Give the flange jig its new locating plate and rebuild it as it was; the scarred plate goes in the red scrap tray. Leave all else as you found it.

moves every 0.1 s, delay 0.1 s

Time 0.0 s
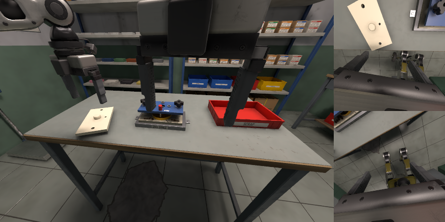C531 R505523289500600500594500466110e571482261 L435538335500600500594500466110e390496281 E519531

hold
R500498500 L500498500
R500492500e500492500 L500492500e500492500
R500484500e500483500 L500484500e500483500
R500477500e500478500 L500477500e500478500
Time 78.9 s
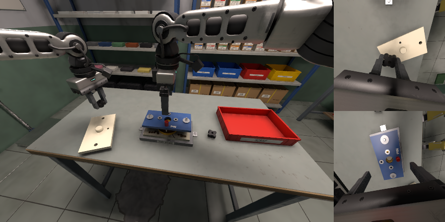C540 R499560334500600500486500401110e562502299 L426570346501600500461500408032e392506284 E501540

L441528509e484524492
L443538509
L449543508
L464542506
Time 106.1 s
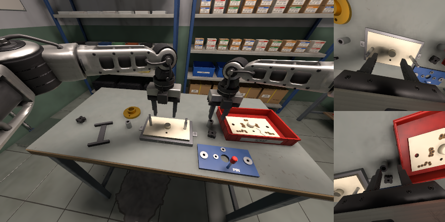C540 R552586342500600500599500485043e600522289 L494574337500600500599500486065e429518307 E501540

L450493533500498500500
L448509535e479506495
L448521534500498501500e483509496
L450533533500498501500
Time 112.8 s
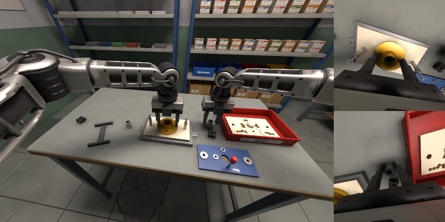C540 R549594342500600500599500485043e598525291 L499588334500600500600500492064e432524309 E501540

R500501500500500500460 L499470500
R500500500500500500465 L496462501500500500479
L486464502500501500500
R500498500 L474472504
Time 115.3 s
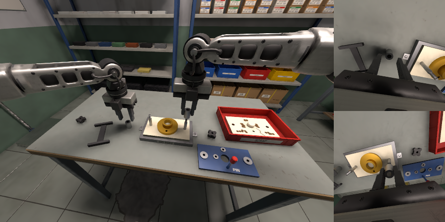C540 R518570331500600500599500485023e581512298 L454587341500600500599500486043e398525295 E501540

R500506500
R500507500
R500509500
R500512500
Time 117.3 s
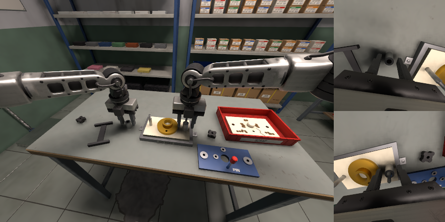C540 R518587331500600500599500485043e581519299 L454595341500600500599500486043e399528296 E501540

R502469498500503500540 L500502500500500500460
R505461496500506500537e504479493 L500500500500500500460
R513464488500518500500e514478487
R522473480500530500500e524482482 L500498500
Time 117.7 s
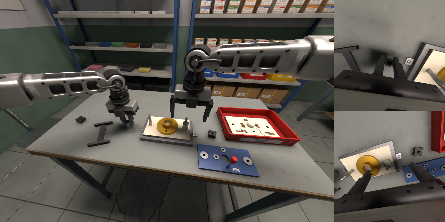C540 R519573330500600500597500477110e583513297 L454595341500600500599500486023e399529296 E501540

R531485473500541500500e532487477 L500491500
R536495468499549500500e538492472 L501482500
R538500465499552500500e538496469 L507470498
R537502465500552500500e537499466 L517459497
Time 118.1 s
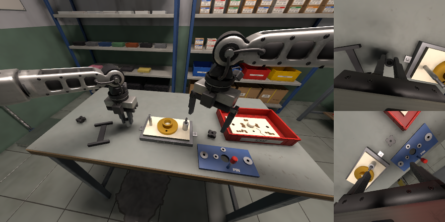C540 R533568317500600500564500423110e596507287 L454590341500600500599500486023e399527296 E501540

R536510467500550500500e534505466 L532455495
R533518470499545500500e530510469 L545457493500501500500
R524521478499533500500 L549464493
R515519486500521500500 L544474493
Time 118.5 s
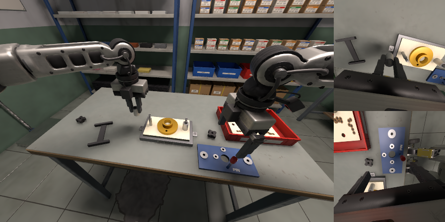C540 R548573303500600500498500400110e611509273 L469571339500600500599500485023e406519299 E501540

R507512494500510500500 L528493495
L514507498500500500500
R499500500499500499500 L505509500
hold
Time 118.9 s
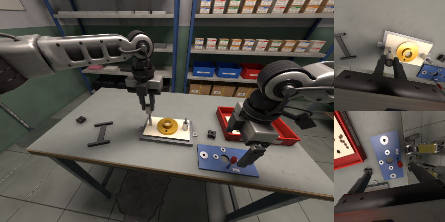C540 R550577301500600500485500401110e615512268 L480569337500600500599500485023e416516303 E501540

R500500500500500500500
hold
hold
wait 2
L499503499
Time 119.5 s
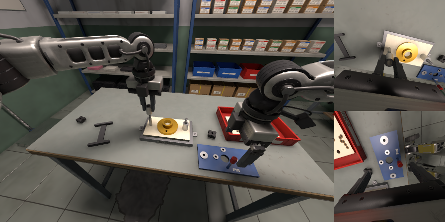C540 R550577301500600500485500401110e615512269 L480570337500600500599500485023e417516303 E501540

L499505499
L499506500
L500506500
L500509500
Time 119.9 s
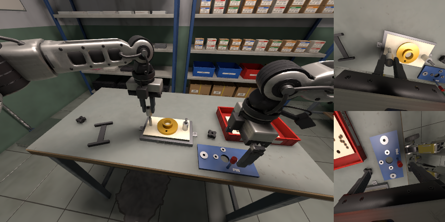C540 R550577301500600500485500401110e615512269 L480572337500600500599500485023e416517304 E501540

L500513500
L500515500e499503500
L500516500
L500519500
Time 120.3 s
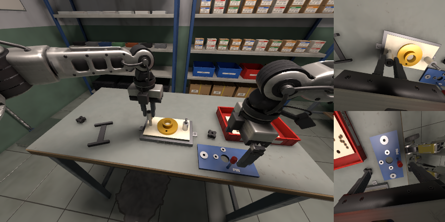C540 R550577301500600500485500401110e615512269 L480577337500600500599500485023e416519304 E501540

L500524500
L500520500
L500513499
L500506500
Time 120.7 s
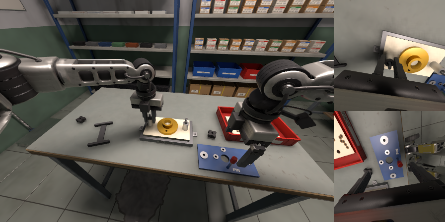C540 R550577301500600500485500401110e614512269 L480587337500600500599500485023e416524305 E501540

L500503500
hold
hold
R500507499 L500500500500500500520
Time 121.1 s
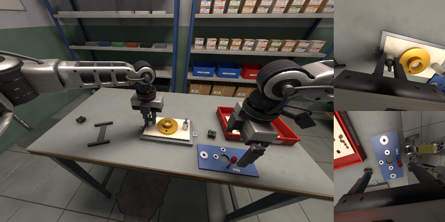C540 R550577301500600500485500401110e615512269 L480588337500600500599500485023e416524305 E501540

R500515498
R500525498
R500531499 L500499500
R500534501e496510509 L500492500
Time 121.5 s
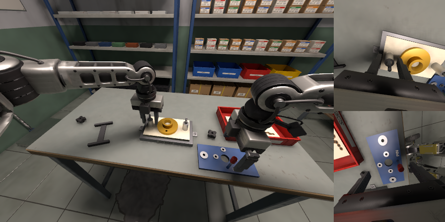C540 R550585300500600500485500401110e615515270 L480588337500600500599500485043e416524305 E501540

R500532503 L500481500
R500525502 L498469500500497500500
R500516500 L495463501500492500509
R500508500 L486471502500481500500
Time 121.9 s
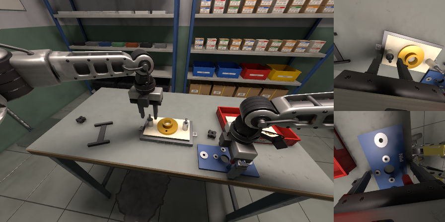C540 R550598301500600500485500401110e613519274 L480578337500600500599500488043e416520304 E501540

R501503500500500500460 L477483503500468500500
R500501501500500500460 L470493505500457500500e480493489
R500500500500500500460 L466498505500450500500e478494487
R500500500500500500490 L464500506500447500500e477497486
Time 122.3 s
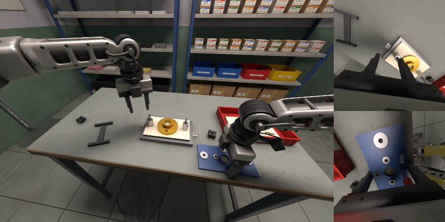C540 R551599301500600500485500401095e613520274 L467571339500600500587500549052e407515299 E501540

R500500500500500500490 L464501506500447500500e478499486
R500497500500500500490 L464500505500447500500e480498486
R500493500 L464500505500447500500
R499485500 L464499506500447500500
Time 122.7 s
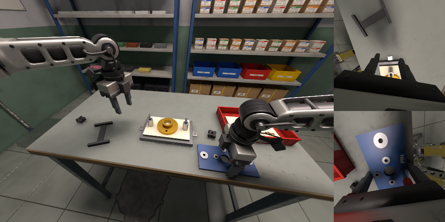C540 R551599301500600500485500401095e613520274 L453571341500600500534500594052e400515294 E501540

R499478500 L464500505500447500500
R500471501 L464500505500447500500
R500468501 L464500505500447500500e486498486
R497468502 L464500506500447500500
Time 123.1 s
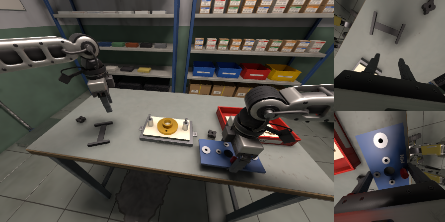C540 R550589301500600500485500401095e614517272 L437571343500600500456500590052e392515288 E501540

R493469504e495484501 L464500506500447500500
R487470508e490482507 L463500505500447501500
R481472512e484482513 L463500505501447501500
R475478515e478484520 L464500506501447500500
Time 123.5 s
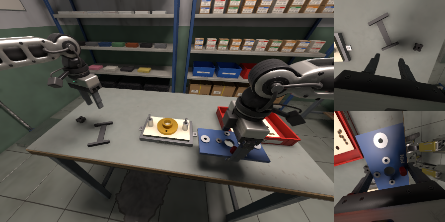C540 R546576303500600500485500401095e612511272 L421571346500600500405500530052e387515283 E501540

R470485519e473486524 L464502506500447500500
R465492523e467490528 L465509506500447500500
R462496524e463493529 L465519505500448500500
R460497525e461495527 L465531505500450500500
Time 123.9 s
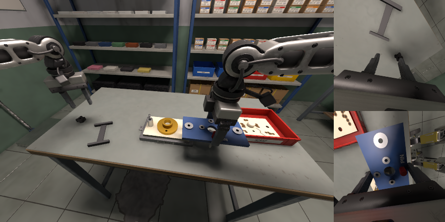C540 R533571312500600499485500401095e600505283 L405573349500600500413500452052e384516280 E501540

R459498526e460498525 L468539504500454500500
R460499526e460500522 L476534503500465500500
R461498525e460501519 L486524502500478501500
R464498522e463503515 L494512501500490501500
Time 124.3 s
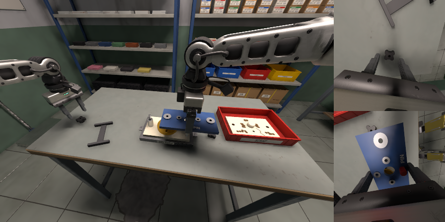C540 R515571324500600499485499401095e582504294 L393588350500600500456500410052e383522280 E501540

R469499520e468504511
R475501516e473505508 L500500500501500500500
R481502513e479505506
R488504508e486504504 L500499499500500500500
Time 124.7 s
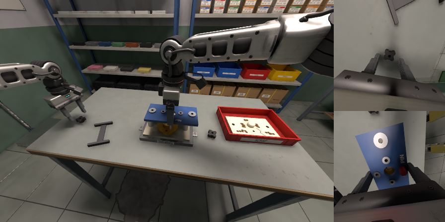C540 R502571332500600500485500401095e567506300 L392590351500600500461500408052e383523280 E501540

R493504505
R497503502
L500500500
hold
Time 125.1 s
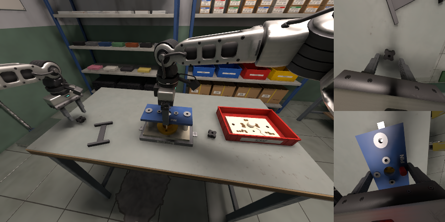C540 R499573334500600500485500401095e563508301 L392590350500600500461500408052e383523280 E501540

hold
R500498500
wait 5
R500498499
hold
hold
hold
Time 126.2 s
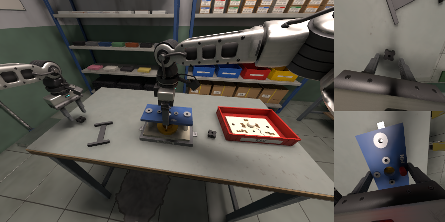C540 R499573334500600500485500401095e563508301 L392590351500600500461500408052e383523280 E501540

R500500500
R501502500
R501504500
R500504500
R500504500
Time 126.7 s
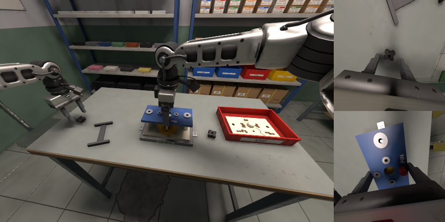C540 R499575334500600500485500401095e563508302 L392590351500600500461500408052e383523280 E501540

R500504500
R500504500
R500504499
R500505499
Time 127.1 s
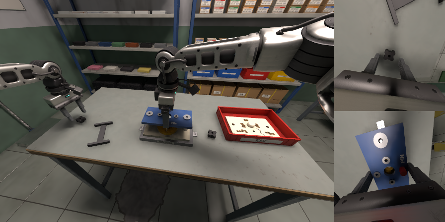C540 R499578334500600500485500401095e563510302 L392590351500600500461500408052e383523280 E501540

R500506500
R500507500
R500506500
R500503500
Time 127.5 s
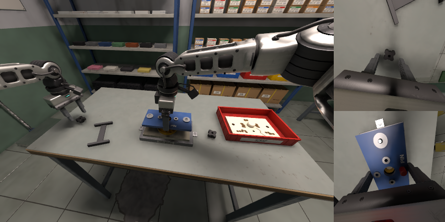C540 R499581334500600500485500401095e563511303 L392590351500600500461500408052e383523280 E501540

R500501500
hold
hold
R500501500500500500515 L501508500
L501516500
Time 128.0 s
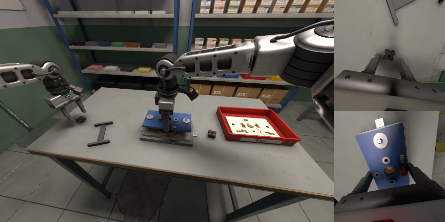C540 R499582334500600500485500401096e563512303 L392590351500600500461500408052e383523280 E501540

L500519500
R500499499 L500516500
R500491499 L500510500
R500481500 L500505500500500500460
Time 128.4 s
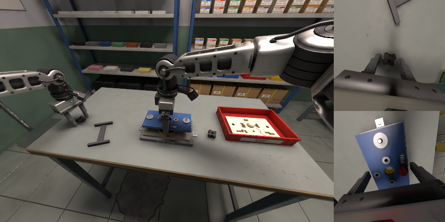C540 R499582334500600500485500401110e563512303 L393597351500600500461500408052e384525281 E501540

R500473500 L500502500500500500460
R501471500500499500460 L500500500500501500460
R508481499500494500460 L500500500500501500490
R518493498500486500460 L500498500500500500490
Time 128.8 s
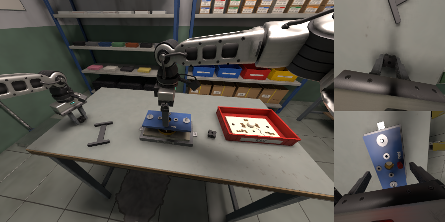C540 R499572334500600500485500401092e563508301 L392598351500600500460500408032e384526281 E501540

R535499495500472500500 L501491500500500500490
R550500493500460500500e547501487 L502480500
R559500492500454500500 L508467498500499500500
R561502492500452499500 L518458497500497500500
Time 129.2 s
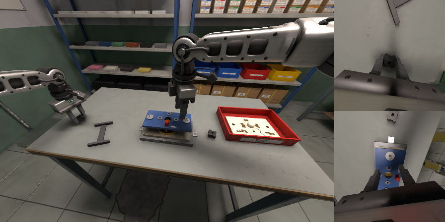C540 R514570332500600500525500403052e577507298 L393594351500600500460500408032e383524281 E501540

R560510491499452499500 L535455495500495500500
R556520492499455500500 L550455493500494500500
R542533494500466500500 L558461491500493500500e511478507
R525540497500479499500 L561469491499493500500e515479510
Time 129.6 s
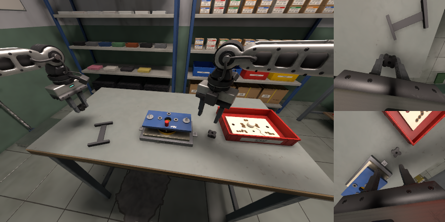C540 R540574328499600500582500442052e599514287 L407575348500600501466500406032e384517280 E501540

R511535499500490499500 L560483491499492499500e518485515
R503525500 L561495491500492499500e520489517
R500513500500499500500 L562500491500493500500e524490519
L562500491500493500500e527491520
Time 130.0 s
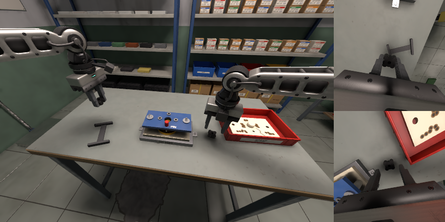C540 R547589327500600500591500460052e604521285 L434567344500600500478500403032e392510286 E501540

L561500491500492499500e530491520
L561500491500492499500
L559503491500492499500
L555507492500493499500
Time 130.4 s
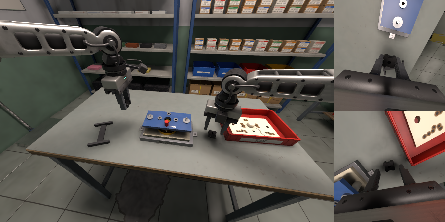C540 R547590327500600500592500460052e604522285 L461567340499600500489500401032e406506295 E501540

L541512494500495499500
L526515496500497500500
L511511498
hold
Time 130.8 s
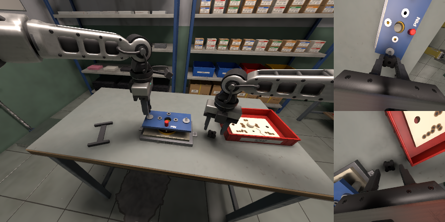C540 R546590327500600500592500460052e604522285 L479572337500600500497500400032e418506301 E501540

L500500500
hold
hold
L500502501
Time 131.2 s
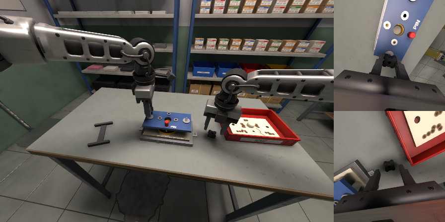C540 R546590327500600500592500460052e604522285 L480573337500600500497500400032e419506301 E501540

L500504501
L500506500
L500506500
L500507500
